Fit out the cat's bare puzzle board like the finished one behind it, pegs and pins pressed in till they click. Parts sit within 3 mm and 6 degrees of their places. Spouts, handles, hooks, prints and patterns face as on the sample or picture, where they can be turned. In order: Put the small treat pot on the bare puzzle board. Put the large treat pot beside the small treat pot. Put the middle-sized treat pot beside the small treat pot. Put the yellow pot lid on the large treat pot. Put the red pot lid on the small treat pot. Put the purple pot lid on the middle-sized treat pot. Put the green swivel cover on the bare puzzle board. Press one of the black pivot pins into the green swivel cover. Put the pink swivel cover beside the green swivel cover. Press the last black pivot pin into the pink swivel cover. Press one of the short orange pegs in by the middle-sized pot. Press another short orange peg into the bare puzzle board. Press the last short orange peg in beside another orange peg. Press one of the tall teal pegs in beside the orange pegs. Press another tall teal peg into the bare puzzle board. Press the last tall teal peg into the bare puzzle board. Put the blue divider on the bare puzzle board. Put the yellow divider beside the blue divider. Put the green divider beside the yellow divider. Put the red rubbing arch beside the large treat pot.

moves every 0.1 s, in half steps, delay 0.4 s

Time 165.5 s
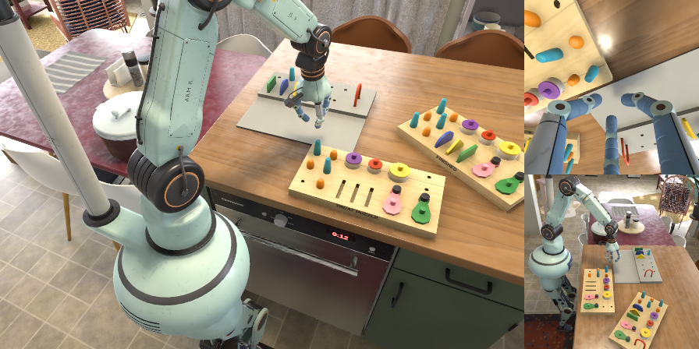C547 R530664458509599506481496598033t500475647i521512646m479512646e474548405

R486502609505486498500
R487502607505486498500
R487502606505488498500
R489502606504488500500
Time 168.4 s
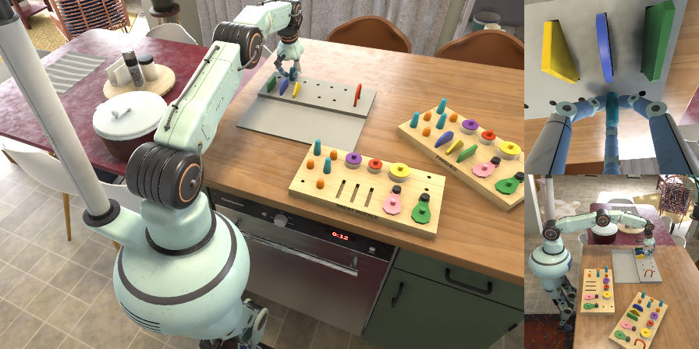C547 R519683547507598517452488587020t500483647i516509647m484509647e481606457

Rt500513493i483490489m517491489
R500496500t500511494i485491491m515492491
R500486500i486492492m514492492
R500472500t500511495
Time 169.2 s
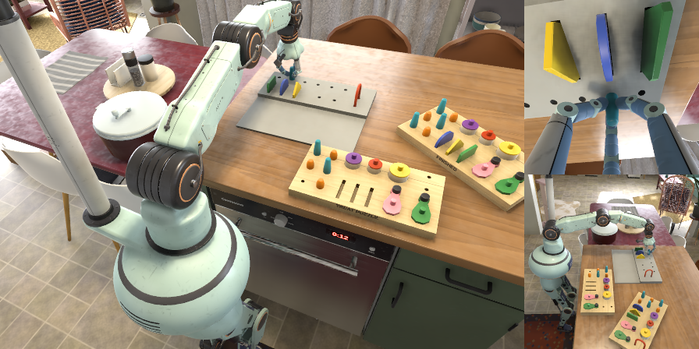C547 R519682547507598517452488587013t500486645i513507645m487507645e480606457

R499460403497508501500t500509495
R500476388497512501500
R501492386499514502500m512494494
R498502387499514502500t500510495i487492492m513493493
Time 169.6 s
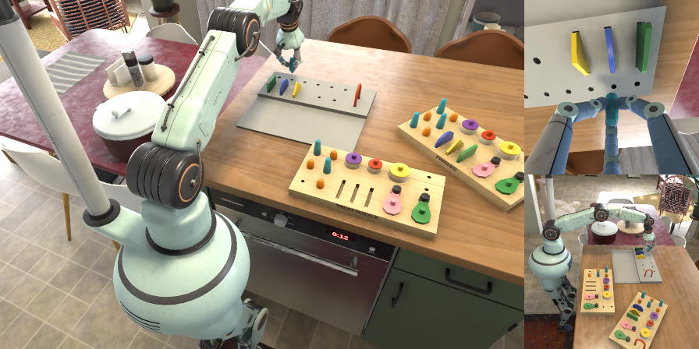C547 R519669542507598517453488587013t500486646i513507645m487507645e479593452

R498506387496514503500t500512494i485492491m515492491
R500506388496514503500
R499506390497516501500
R500504388497516501500i485491491
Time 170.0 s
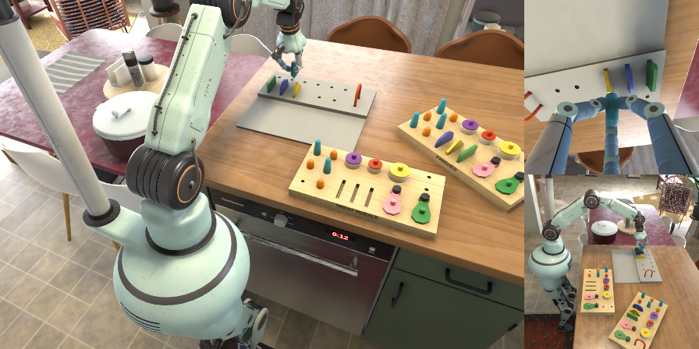C547 R519663520508598517460487591013t500486645i513507645m487507645e477569437

R499504386497514501500
R499506390497514501500
R500506388496516503500
R501504391496514503500
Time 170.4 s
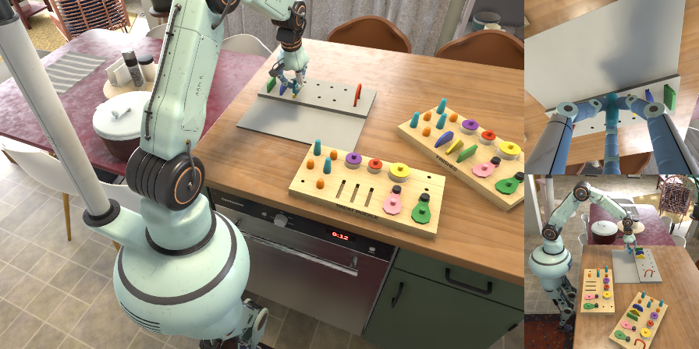C547 R519664496509598516471488595013t500486645i513507645m487507645e474557422

R501504391497514501500
R499504390497516501500
R500504388499516502500t500511495m514493492
R500506388499514502500
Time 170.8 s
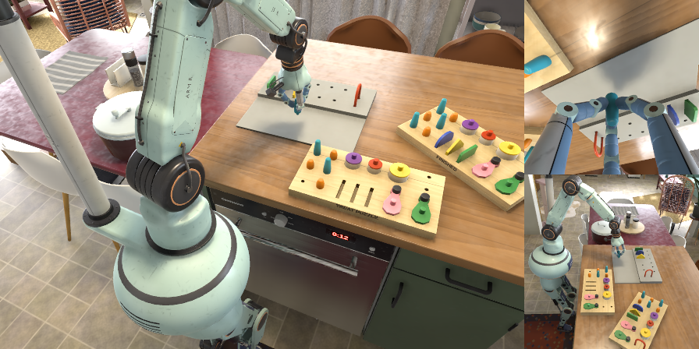C547 R519665471510599514482488598013t500486645i513507645m487507645e470548408

R499510390497512501500
R500514393497510501500i486492491
R502520403497508501500t500510495i487492492m513493493
R502528420
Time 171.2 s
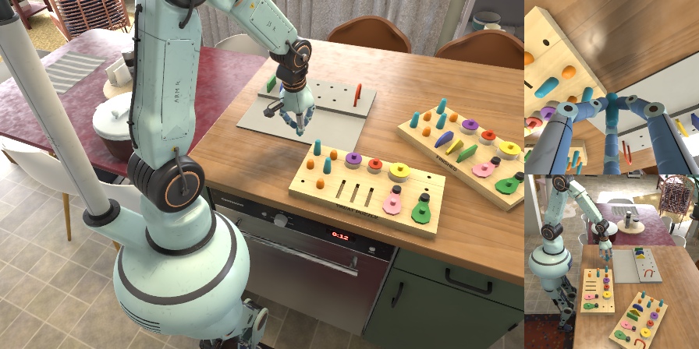C547 R519666447511599513493488599013t500486645i513507645m487507645e465543396

R501534445498502499500i487493493m512494494
R500534469498502499500i488493493
R501526489t500509495
R501512498
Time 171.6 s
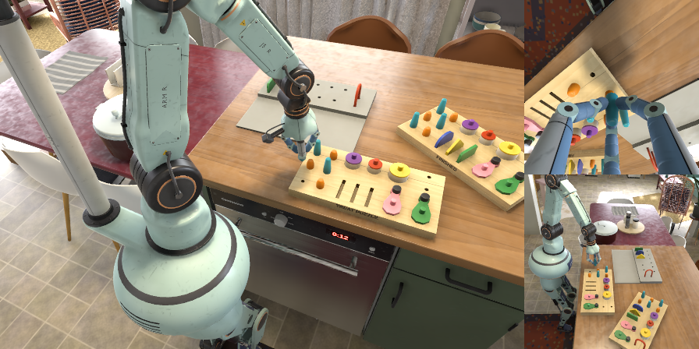C547 R519669423511599512501488599013t500486645i513507645m487507645e462541388

R500502500
hold
Rt500510495i486492492m514493492
R499500502496500503500t500511495
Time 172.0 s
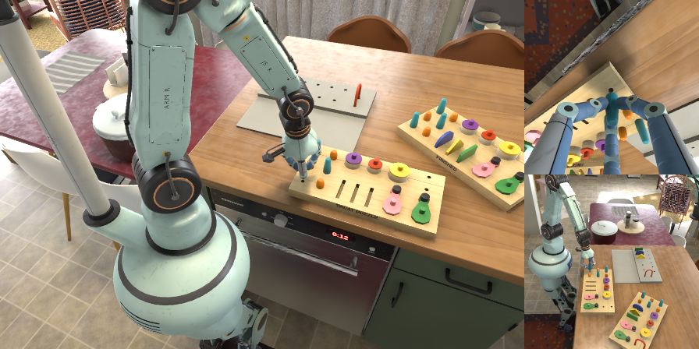C547 R520675415511599511502489599013t500486645i513507645m487507645e465542389

R501502503494500504500
R502504501494500504500i485492491
R500506500496500503500i486492492
R500506500
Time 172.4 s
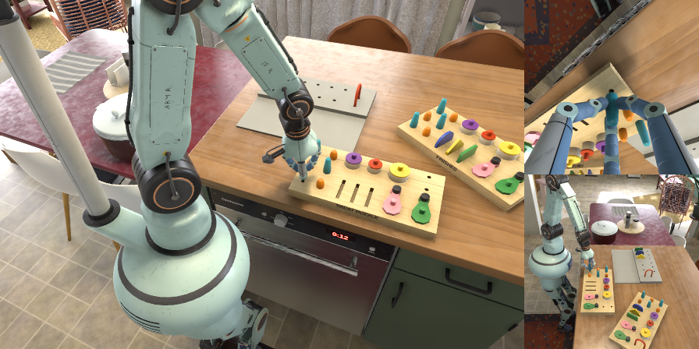C547 R519676415511599511502489599013t500486645i513507645m487507645e466542389

R500508500t500509495i487492492m513493493
R500510500i488493493
R500510500t500509496m512494494
R500508500m512494493
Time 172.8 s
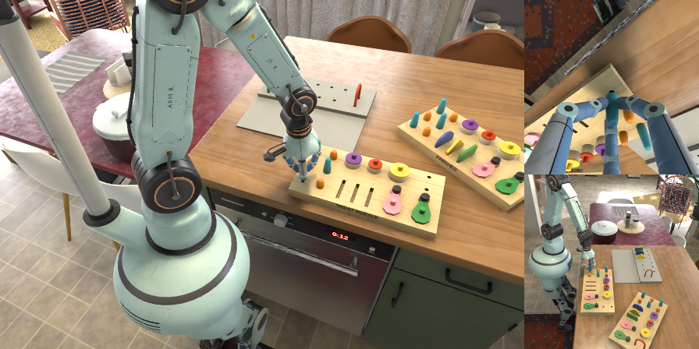C547 R519676415509599507502493600013t500486645i513508645m487507645e467542390

Rt500510495i486492492m514493492
hold
Rm513493493
hold
